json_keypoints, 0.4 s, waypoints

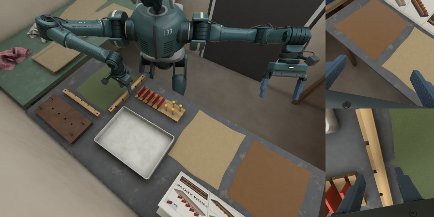R 305 -161 861, -1 0 -100, -48 -88 0, 50. L 422 520 1050, 67 0 -74, 0 -100 0, 110. Base. Camera 815 136 1576, -49 -9 -87, -12 99 -4
{"right": {"points": [306.3, -161.9, 981.3, 322.0, -130.5, 861.3, 288.1, -192.2, 861.4]}, "left": {"points": [341.4, 520.1, 1138.4, 422.2, 455.3, 1049.5, 422.3, 585.3, 1049.9]}, "base": [0.0, 0.0, 0.000]}

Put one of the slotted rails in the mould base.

{"right": {"points": [305.9, -159.4, 938.3, 322.3, -129.1, 818.0, 287.9, -190.4, 818.5]}}
